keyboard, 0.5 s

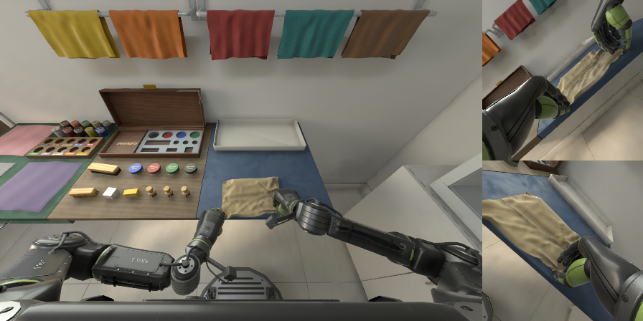R 141 583 268, -1 100 7, -21 -7 98, 18, tips 15 28 125, 21 61 125, 4 62 125, -13 63 122, -28 64 109. L -68 583 226, 12 87 48, -24 50 -84, 0, tips 14 -41 126, 21 -51 126, 3 -49 126, -13 -47 122, -28 -49 109. Base. Head 0 49. Camera 1404, 0 75 66, 100 0 0

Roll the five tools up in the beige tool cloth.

R> r7 x3 thumb 0 3 -1 L> r5 thumb 2 -21 -8 index -1 9 -4 middle 1 6 -3
